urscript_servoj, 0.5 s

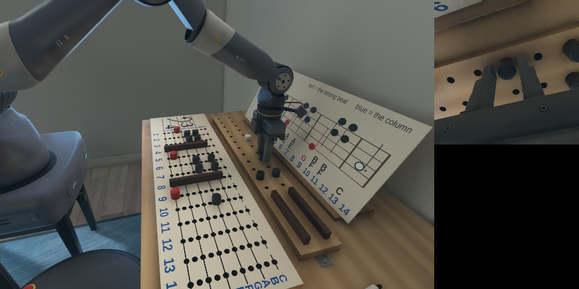R joints -2 67 54 0 60 3, 657 24 19, -1 0 -100, -1 -100 0, 30. Torso joints 506. Base. Camera 359 -481 383, 25 83 -50, 96 -28 1
servoj([-0.0401, 1.1647, 0.9344, 0.0004, 1.0496, 0.0543])
rq_move(186)
set_torso([0.506])
set_base([0.000, 0.000, 0.0000])

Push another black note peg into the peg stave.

servoj([-0.0403, 1.1674, 0.9345, -0.0001, 1.0468, 0.0634])
rq_move(252)
set_base([0.000, 0.000, -0.0003])
